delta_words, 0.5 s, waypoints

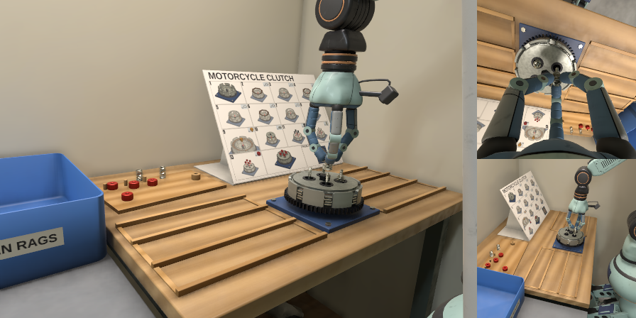R 174 138 615, 0 100 0, -93 0 -38, 11, tips 0 -13 146, 13 7 146, -11 6 146. Base. Camera 258, 1 24 97, 100 -4 0

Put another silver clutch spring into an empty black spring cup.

R down 22 close 11t500503499i495497497m504497498 B500500500
